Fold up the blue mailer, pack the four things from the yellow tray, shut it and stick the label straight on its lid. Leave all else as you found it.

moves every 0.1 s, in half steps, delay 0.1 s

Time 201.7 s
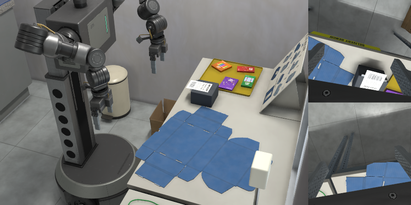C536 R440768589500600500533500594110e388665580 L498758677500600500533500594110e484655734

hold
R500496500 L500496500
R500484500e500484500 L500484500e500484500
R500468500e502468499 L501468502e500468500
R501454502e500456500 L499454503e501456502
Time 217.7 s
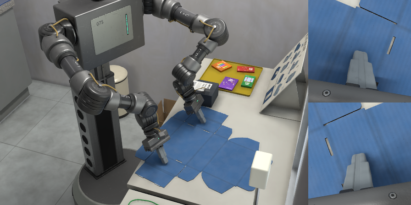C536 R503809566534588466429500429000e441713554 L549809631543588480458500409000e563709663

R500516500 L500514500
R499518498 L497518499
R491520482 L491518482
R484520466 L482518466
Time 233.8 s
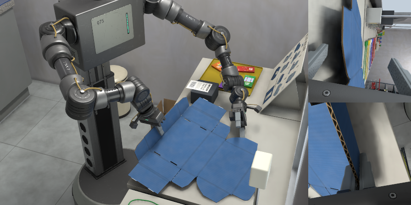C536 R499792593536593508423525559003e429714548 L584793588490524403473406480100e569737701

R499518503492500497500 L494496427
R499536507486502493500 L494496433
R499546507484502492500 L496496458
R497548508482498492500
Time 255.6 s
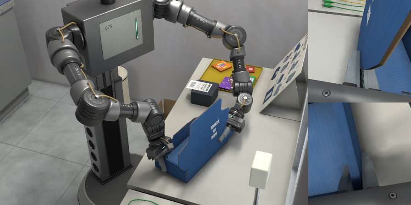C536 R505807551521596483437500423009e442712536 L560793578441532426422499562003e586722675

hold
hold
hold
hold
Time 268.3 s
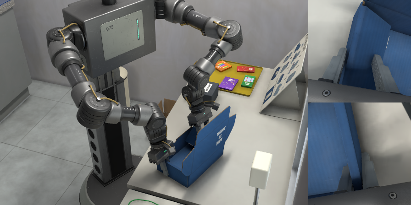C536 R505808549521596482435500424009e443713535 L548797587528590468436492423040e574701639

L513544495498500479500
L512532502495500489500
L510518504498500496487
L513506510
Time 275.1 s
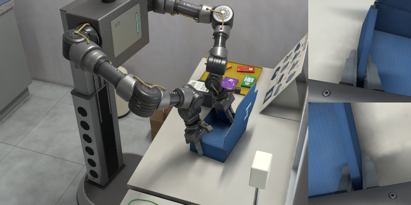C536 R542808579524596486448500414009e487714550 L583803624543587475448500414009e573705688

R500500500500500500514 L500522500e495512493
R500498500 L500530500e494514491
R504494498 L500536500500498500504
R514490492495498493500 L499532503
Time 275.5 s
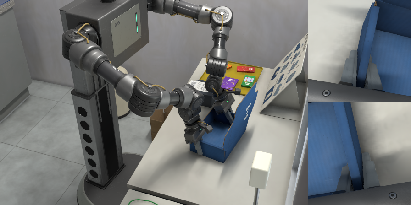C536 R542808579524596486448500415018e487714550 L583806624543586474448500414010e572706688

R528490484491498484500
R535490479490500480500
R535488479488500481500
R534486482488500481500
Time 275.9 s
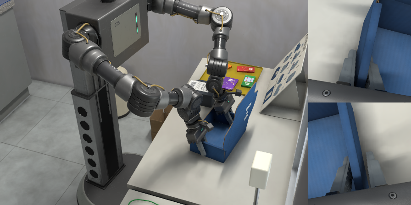C536 R547805576534592480448500414023e486714549 L583807624540588475449500414014e572706687

R532488483491500482486 L503520501497500493500
R521494487493500488500
hold
hold
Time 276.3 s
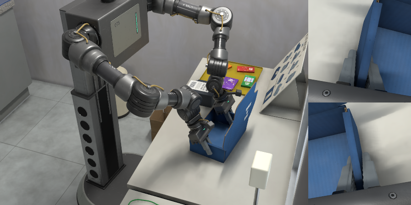C536 R552803573543586474449500414010e486714549 L583807624540588476449499414014e572706687

R502500499500500500497
hold
R502502499
R504512498
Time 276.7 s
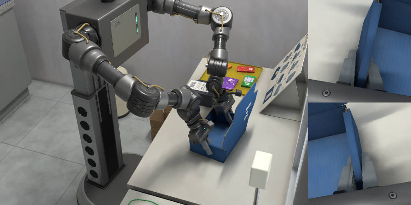C536 R552803573543586474448500414009e486714549 L583807624540588476449499414014e572706687

R504524498
R502536499
R502542499501498502510
R502538499501498502504
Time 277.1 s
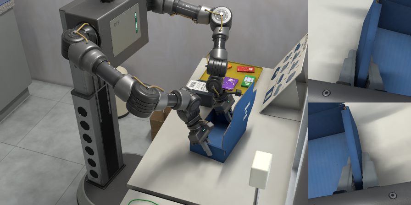C536 R552805573543586473448500415010e486715549 L583807624540588475449500414014e572706687

hold
R503526497
hold
hold
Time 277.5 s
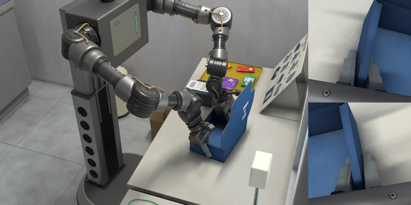C536 R551807574541588476448500415014e486716550 L583807624540588475449499414014e572706687

R504522494495498493506 L504522500499500492506
R504526494490498497500 L504526500503500490500
R503532492487500499500 L505530502506500487500
R505532491488500498500 L504532500
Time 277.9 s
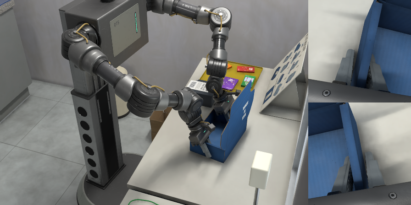C536 R551807574539588474449498414020e487716550 L583807625541588478449502414020e571706686

R506534493491500495500 L504534498501500491500
R507536495 L504536498
L504536498
R509536494
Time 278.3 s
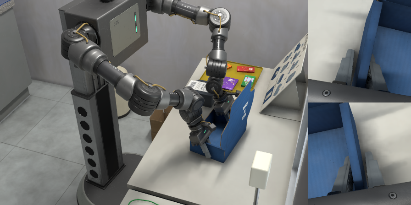C536 R551807573537589473449496414020e488716552 L583807625541589480449505414020e570707684

hold
hold
R509508496497502486506 L505506496490500491506
R510480498500502485509 L502476495487502494509
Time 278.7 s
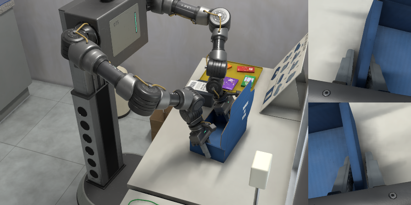C536 R551807574537589474449496414020e488716552 L583807625540589480448504414020e570707684

R503444501503502492500e494462481 L496436502492500501500
R488412507506502504513e501438480 L485404510501500508511
R472404505510500509500e491434471 L477408522506500510500
R462414492516500508521e469442456 L477432533506500510519
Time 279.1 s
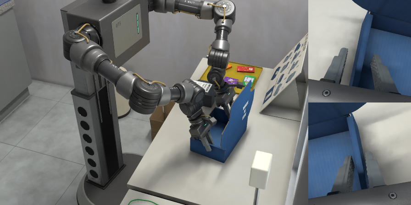C536 R550795574537590478448501415028e487709548 L581794626536591478448500415039e574698689

R451434464522500502500e429454427 L482464542505500507500
R443450443526500494509e391474408 L486486546503500503524
R433458436528500489500e365492406 L484496552
R435458440528498489500e361492418 L484494556500502500522
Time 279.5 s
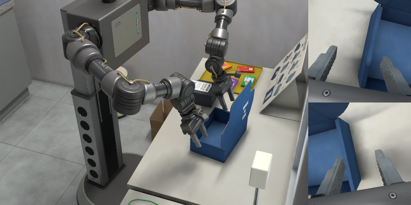C536 R540782567538592493448515416050e474699535 L578787635532593480448500415077e576690695

R458474465519498492500 L487494564500510500500
R485492489 L496498575500520500500
L511500591501540502500
R506502504 L521502604501558502500
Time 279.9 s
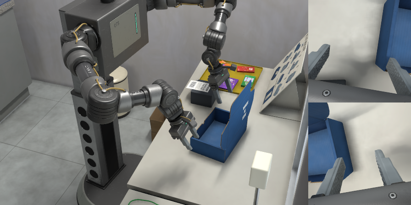C536 R532777560542591503450526417050e454698524 L575785649530592477439500421094e579689708

L523500616501572502500e489500692
L523496620500578500500e471496689
L525494619498582501500
L527496621500584500500e448510648
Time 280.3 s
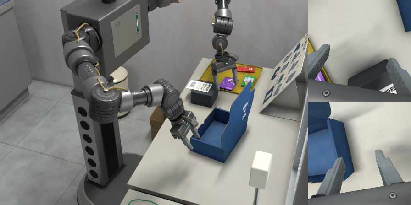C536 R532777561542591503450526417050e455699524 L581785673515593466408500461094e578688745

L529500620500584500500
L530500622500584500500
L527504614500578500500
L522516601500570500500e486508523
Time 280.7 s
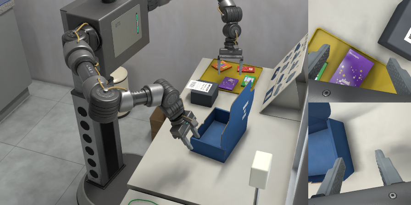C536 R533777561542591503450526417050e455699524 L587784698493593463402500519094e568689770

L514556568500548500500
L506588532502524499500
L501570508
L501528502
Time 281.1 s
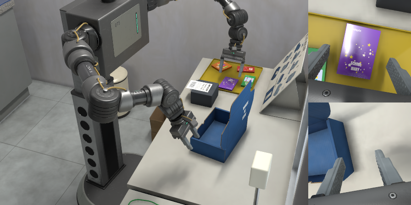C536 R532777560542591503450526417050e455699524 L590797711482593467412500547094e567693771

L499502498500500500500
hold
hold
hold
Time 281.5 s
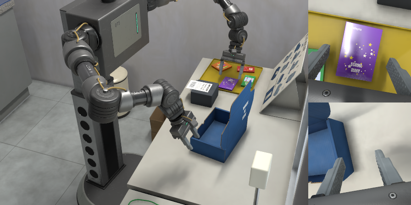C536 R532777560542591503450526417050e455699524 L590798710482593467412500547094e568695770

hold
L501502502
R500502500
hold
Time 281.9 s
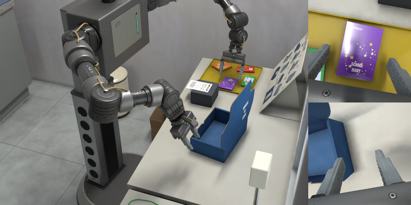C536 R533777560542591503450526417050e455699524 L590798711482593467412500547094e568695770

hold
hold
L495524498500498500500
L490548497500496500500
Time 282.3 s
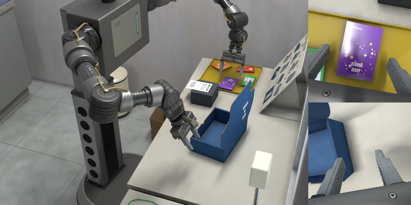C536 R533777560542591503450526417050e455699524 L590799711482593467412500547094e568695770

L493554499
L497540499
L500522500
hold
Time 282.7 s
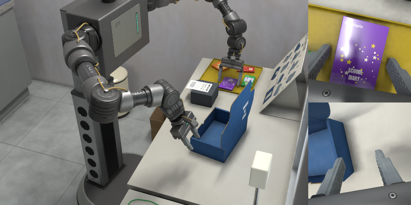C536 R533777560542591503450526417050e455699524 L589808710483593467411500546094e569700768

hold
L500500500500500500490
L500500500
hold
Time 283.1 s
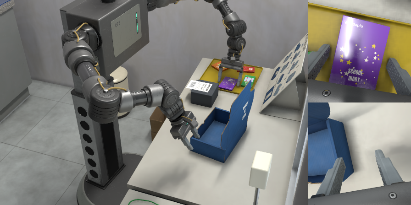C536 R533777560542591503450526417050e455699524 L589809710483593467411500546091e569701767

hold
L500500500500500500487
hold
hold
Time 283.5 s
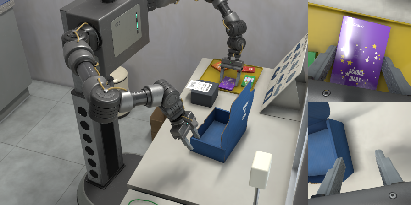C536 R533777560542591503450526417050e455699524 L589809710483593467411500546075e569701767

hold
L500496500500500500496
L500478500
L500458500
L497446499
L497448499
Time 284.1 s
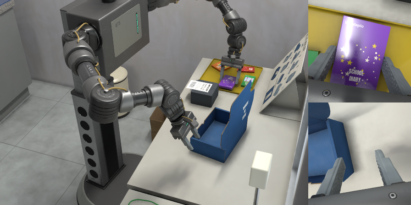C536 R533778560542591503450526417050e455699524 L589805710483593467411500546075e568699769

L500466500
L500488500500500500500
L500500500
hold
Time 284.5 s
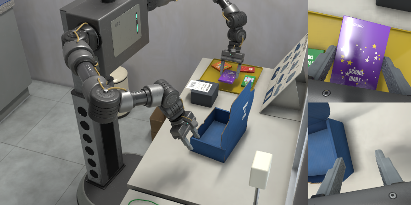C536 R533777560542591503450526417050e455699524 L589797710483593467411500546075e567695772

L500492500
L498456496500498500500
L497424488500492500500e489464520
L491432456500472500500e496470512
